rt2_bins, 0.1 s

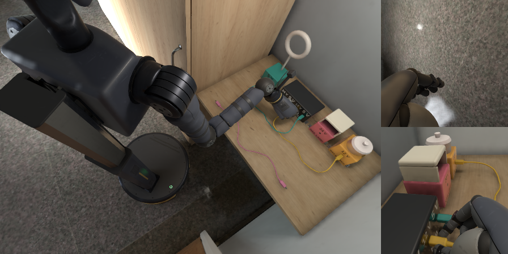R 434 -621 888, 53 -40 -74, -60 -80 0, 1, tips 14 37 124, 15 61 126, 7 45 63, -10 43 56, -22 42 51. L 117 277 640, -62 11 -77, -56 -76 35, 96, tips 15 12 123, 21 -106 124, 4 -106 125, -13 -107 122, -28 -104 102. Base. Camera -152 -387 1648, 36 18 -92, 44 -90 0

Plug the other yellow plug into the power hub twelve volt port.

0 126 128 128 128 128 128 255 127 127 129 128 128 128 128 128 128 128 128 128 129 128 129 128 128 128 128 128 128 0 128 128 128 128 128 128 128 128 128 128 128 128 128 128 128 128 128 128
